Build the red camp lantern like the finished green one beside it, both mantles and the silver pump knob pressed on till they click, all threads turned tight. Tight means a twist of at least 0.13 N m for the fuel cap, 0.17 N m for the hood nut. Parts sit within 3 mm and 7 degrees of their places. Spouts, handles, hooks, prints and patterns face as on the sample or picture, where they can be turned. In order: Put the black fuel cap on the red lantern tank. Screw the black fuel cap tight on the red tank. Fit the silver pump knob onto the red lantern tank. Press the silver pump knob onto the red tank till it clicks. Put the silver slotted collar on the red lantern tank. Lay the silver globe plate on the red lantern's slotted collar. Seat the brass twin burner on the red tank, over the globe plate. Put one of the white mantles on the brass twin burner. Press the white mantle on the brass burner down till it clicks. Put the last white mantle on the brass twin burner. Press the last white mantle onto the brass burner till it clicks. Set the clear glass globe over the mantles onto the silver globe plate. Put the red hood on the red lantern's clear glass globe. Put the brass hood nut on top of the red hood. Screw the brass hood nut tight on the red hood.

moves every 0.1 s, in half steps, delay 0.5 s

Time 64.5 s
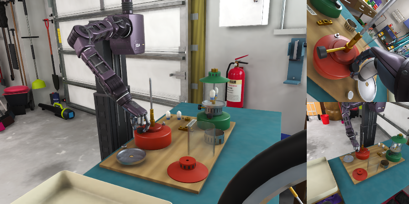C516 R481591475499600500595501469030t513518605i520560606m506561606r492534555l482533550e422503515

hold
R501498503500502500500t500506500i500493500m500494500
R501500503500506500500
R501500503500512500500i500493499m500493499
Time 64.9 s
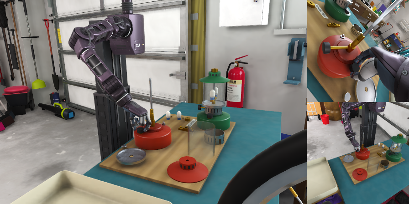C516 R481591475499600500598501480030t513518605i520560606m506561606r492534555l482533550e423505515

R501498503500518500500t500501499i499496499m500498499
R501498503500524500500t501508498i499494498m500496498r500500499
R499500502499526502500t502516496i498491498m499493497r500500498l501500498
R499498502499524502500t503520494i498489496m499491496r500500497
R501498503500524500500
